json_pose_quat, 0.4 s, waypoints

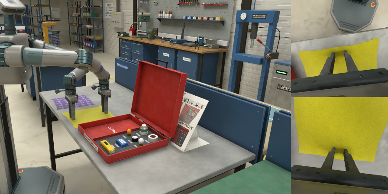R 618 17 833, 0 0 -100, -40 92 0, 32. L 398 -78 833, 0 0 -100, -39 92 0, 34. Base. Camera 605 -1752 1513, 16 94 -31, 99 -17 2
{"right": {"position": [0.618, 0.017, 0.833], "rotation": [0.002, -0.203, 0.979, 0.000], "gripper": 0.032}, "left": {"position": [0.398, -0.078, 0.833], "rotation": [0.001, -0.198, 0.980, 0.000], "gripper": 0.034}, "base": [0.000, 0.000, 0.000]}

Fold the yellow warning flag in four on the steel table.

{"right": {"position": [0.618, 0.016, 0.830], "gripper": 0.022}, "left": {"position": [0.398, -0.078, 0.831], "rotation": [0.001, -0.202, 0.979, 0.000], "gripper": 0.029}}
